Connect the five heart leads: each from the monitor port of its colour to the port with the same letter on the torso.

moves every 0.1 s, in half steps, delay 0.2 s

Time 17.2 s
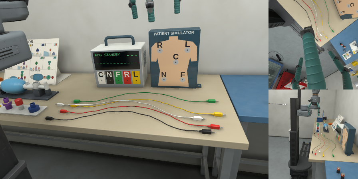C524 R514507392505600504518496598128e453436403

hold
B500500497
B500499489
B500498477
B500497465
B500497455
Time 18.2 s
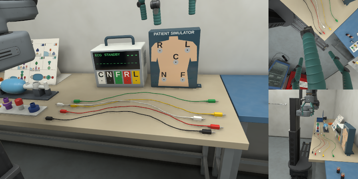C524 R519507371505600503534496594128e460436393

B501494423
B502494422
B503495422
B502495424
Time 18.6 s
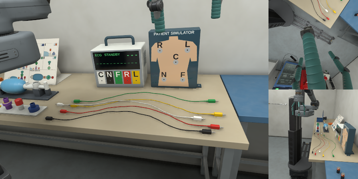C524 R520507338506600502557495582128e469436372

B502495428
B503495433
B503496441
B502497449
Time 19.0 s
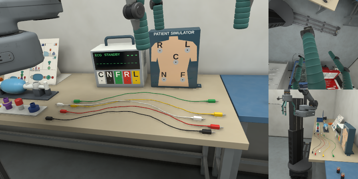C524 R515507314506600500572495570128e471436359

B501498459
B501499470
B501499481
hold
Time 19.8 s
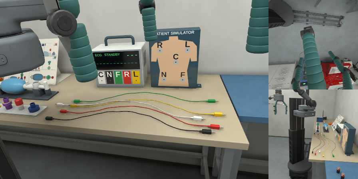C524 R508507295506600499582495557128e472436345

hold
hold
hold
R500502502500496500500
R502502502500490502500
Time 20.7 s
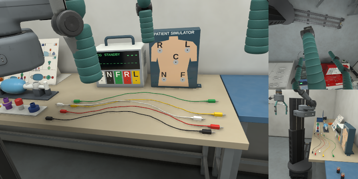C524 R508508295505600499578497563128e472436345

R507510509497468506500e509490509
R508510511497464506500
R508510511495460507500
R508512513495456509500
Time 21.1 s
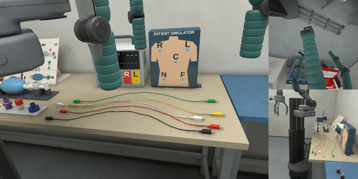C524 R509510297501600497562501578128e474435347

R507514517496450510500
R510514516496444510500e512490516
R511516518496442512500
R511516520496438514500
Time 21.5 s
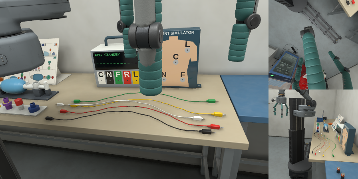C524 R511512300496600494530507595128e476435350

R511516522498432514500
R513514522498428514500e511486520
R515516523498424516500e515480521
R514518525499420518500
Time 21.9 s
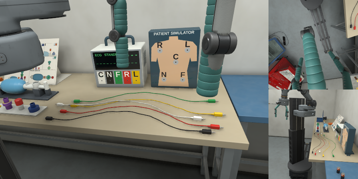C524 R514516305491599487474510596128e479432355

R516518529501418518500
R515518533501414518500
R515518533501408520500e510488528
R519518535501404522500e512484528
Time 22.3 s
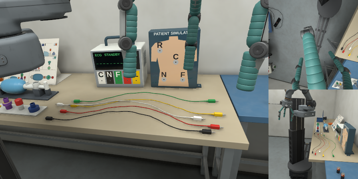C524 R517520311487597480421502562128e482430360

R521518536502402525500e512486526
R518520541502400527500e510488530
R517520545502396527500
R517518549504394529500
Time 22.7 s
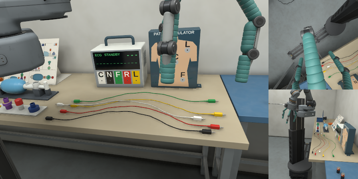C524 R521524318487595473401487502128e484428365

R516518551503390531500
R517522557503388531500
R515522561503386533500e503486531
R512522567503384535500e504484529
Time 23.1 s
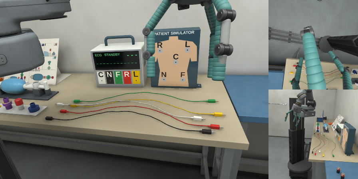C524 R524528329492594466436469430128e485426372

R509524572505380535500
R505526584505378535500
R499526597503376535500
R489528620503372535500
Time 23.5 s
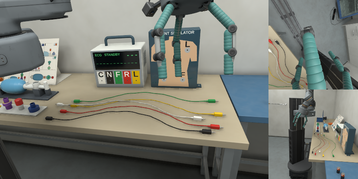C524 R527534346501593464535466413128e485423382

R477528646505378535500e489486557
R463522658508404528500e486486561
R452516654509446518500e484492564
R442510649508484511500e479494568
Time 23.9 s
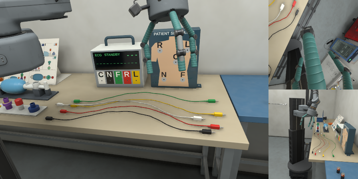C524 R523539372507595469593482467128e484421391

R435506642507506505500e475498567
R430502635508514501500e468496562
R430500627508516499500e463496557
R435500619511512496500e460496550
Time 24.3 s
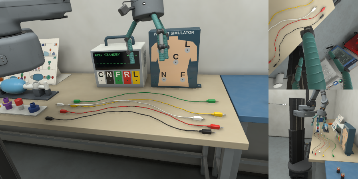C524 R508541407505597474597489478128e477419410

R440502614511506492500e456496546
R440502612514500490500e453496539
R438500610516498488500e448496532
R431500605520496489500e447496526
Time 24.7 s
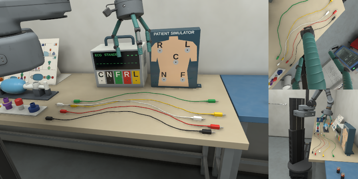C524 R496541428509597479595485474128e470419418

R422500599522496491500e446496520
R413498592521496495500e445496516
R402498582522494499500e446496510
R396498573522494501500e449498502
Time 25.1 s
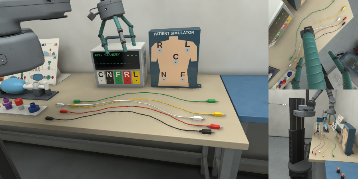C524 R481541450518598492595481476128e458418425

R394500566523496506500
R399502565527496508500
R410504573530496513500
R431506578532496517500
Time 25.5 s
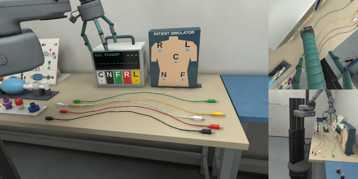C524 R459541465517598509597485479128e446418427

R457510578531496523500
R475512569528494529500
R485514556526494530500e546530503
R490514541519494531500e553532498
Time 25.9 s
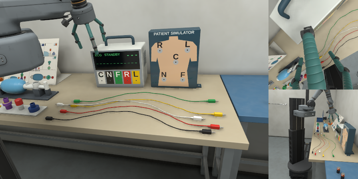C524 R445542481504595530598501482128e443420429

R492514515513492534500e557530499
R494512499507492533500e557530499
R496514485501494533500e557532497
R496514471497494532500e556534493
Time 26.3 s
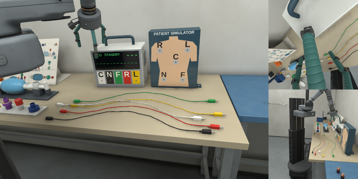C524 R441546487478589541596528491128e455428430

R496514459495492532500e556532493
R498512449491492529500e552530490
R496510445490492527500e547528485
R494514432484492526500e544530491
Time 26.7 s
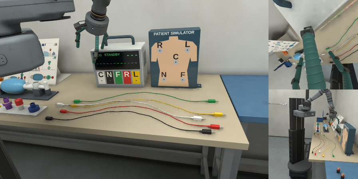C524 R440548480458583536589546495128e463432429

R496512435484494524500e541532494
R499506439484494522500e538524490
R499504441485492518500e532520491
R500502445485494516500e528518490
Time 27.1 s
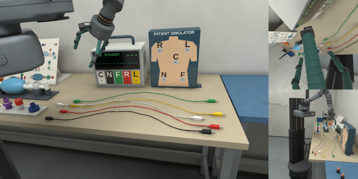C524 R439550467442578526579561495128e472438426

R500502449488494514500e524520488
R501502456490494511500e520514491
R500500462491496509500e515512492
R501500470493496507500e513510494
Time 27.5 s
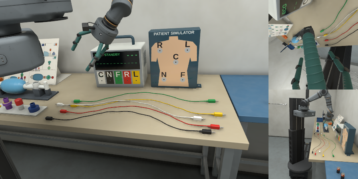C524 R439550455433572515572569493128e478442423

R501500478495496505500e509508493
R500498488495498503500
R499500496
hold
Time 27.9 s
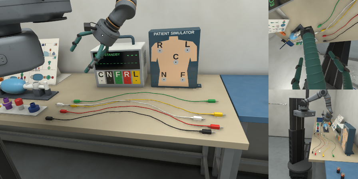C524 R439550449429569510569572491128e481444421

R500500500
hold
R500500500500500500460
R500512502500500500460
R497528504500500500460
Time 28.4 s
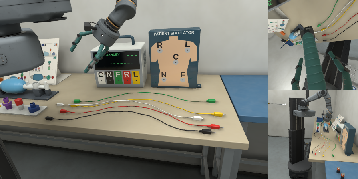C524 R439550449429569510569572490128e481444421

R497546506500500500460
R496560510500500500460
R496568512500500500460
R494570511500500498460
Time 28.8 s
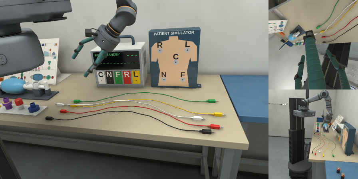C524 R438557449428569509569572491103e482449424

R495572509500500498460
R495572509502500498460
R494570511502502498460e498566512
R494568511500502498463e495562509
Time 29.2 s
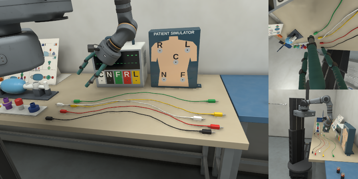C524 R437575452428569509568572491062e484466432

R491562509
R489556508
R489542506
R489526504
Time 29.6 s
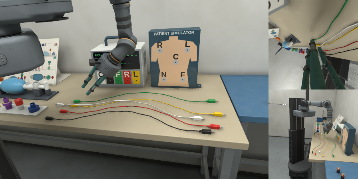C524 R435587454428569509569572491031e483477434

R491514503
R496506501
R498502500
hold
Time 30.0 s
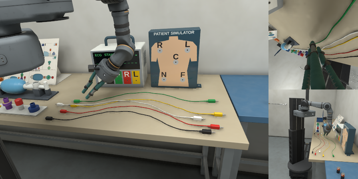C524 R433592454429569510569572491025e481483436

hold
R500500500
hold
R484500500
R460500496
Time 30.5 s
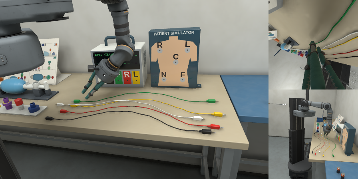C524 R433593454429570510569572491025e481483436

R446506496
R446512496
R464516496
R484516498
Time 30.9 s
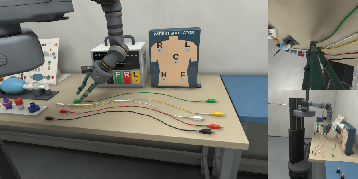C524 R424594454429570510569572491025e476483438

R496512501
R498510502500500500474
R498510500e497512495
R498508500
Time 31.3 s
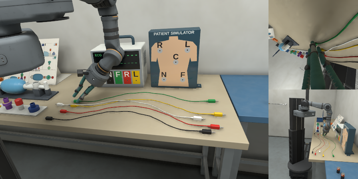C524 R420597453429570509569572491025e472486440

R500504500
hold
hold
hold
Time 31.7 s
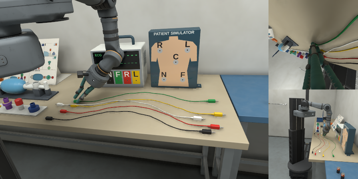C524 R420598453429570509569572491016e472487439

hold
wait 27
R500498500
R502482500500508500500
R506462503500518500500
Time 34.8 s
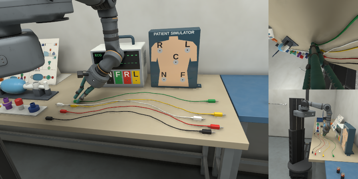C524 R420598453429570509569572491015e472488439

R514456504500528498500
R521460505498536498500
R531468509497538495500
R537476510497538493500e499464457
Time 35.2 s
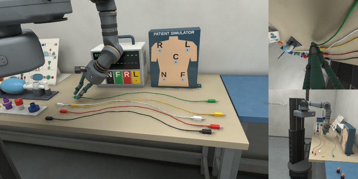C524 R422592454432571518568571482015e472480436

R541484510497536493500
R543488511497538493500
R545494511495538495500
R547496511495538495500
